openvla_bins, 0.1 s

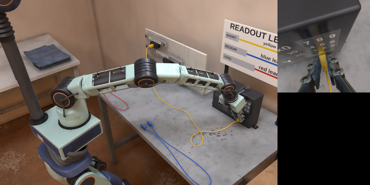R 491 121 1274, 46 56 69, 55 43 -71, 16. Base. Camera 919, -8 -82 -56

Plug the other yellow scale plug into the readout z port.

128 128 128 128 128 129 56 128 128 128
